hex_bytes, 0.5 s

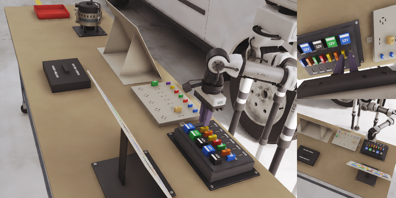R 249 618 893, 0 100 0, -42 0 91, 14. Base. Camera 687, 5 52 85, 100 -9 0

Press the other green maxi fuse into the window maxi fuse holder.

813DA67E18018077FBD25800800800
